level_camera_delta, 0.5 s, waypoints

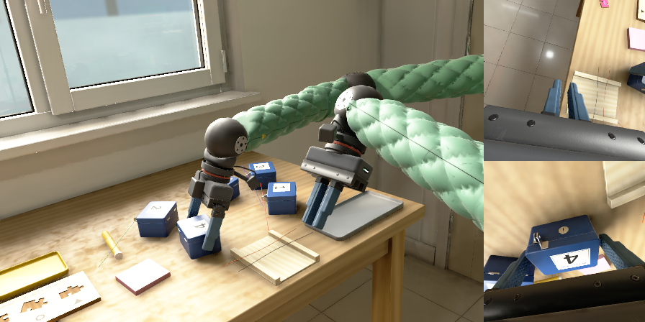R -128 414 755, -37 92 -16, 41 0 -91, 110. L 96 331 614, -47 80 -37, -63 -1 78, 13. Camera 448, -3 33 94, 100 9 0

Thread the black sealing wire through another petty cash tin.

R500500500500500500470 L500500500
